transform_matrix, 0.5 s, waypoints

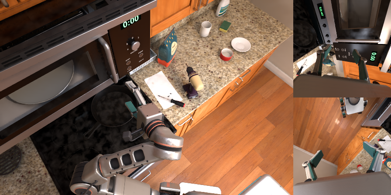R 453 -288 530, 0 0 -100, 0 100 0, 144. L 411 464 592, 75 58 -33, 42 -2 91, 85. Camera 58 347 1276, 46 7 -89, 13 -99 -1
right matrix: -1.000 0.000 0.000 0.453 0.000 1.000 0.000 -0.288 0.000 0.000 -1.000 0.530; gripper: 0.144
left matrix: -0.516 0.421 0.746 0.411 0.816 -0.024 0.578 0.464 0.261 0.907 -0.331 0.592; gripper: 0.085

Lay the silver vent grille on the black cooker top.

right matrix: -1.000 0.000 0.001 0.453 0.000 1.000 0.000 -0.289 -0.001 0.000 -1.000 0.530
left matrix: -0.658 0.150 0.738 0.371 0.747 0.000 0.665 0.546 0.100 0.989 -0.113 0.730; gripper: 0.091
